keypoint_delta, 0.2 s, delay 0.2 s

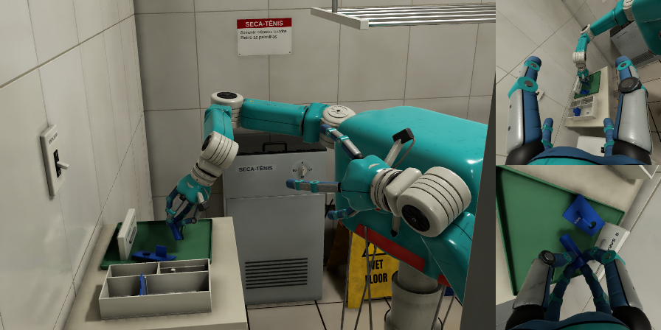R -192 553 1143, -55 84 3, -74 -50 45, 14, tips 0 -14 122, 18 0 123, 0 13 122, -15 0 123. L 126 304 787, -49 14 86, 87 -3 49, 126, tips 0 73 123, 73 0 123, 0 -73 123, -73 0 123. Base. Camera 638, -1 34 94, 100 2 0

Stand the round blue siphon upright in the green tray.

R520514498454468514476475493t500508496i483500492m500486493r516500492 L500500500 B500500500
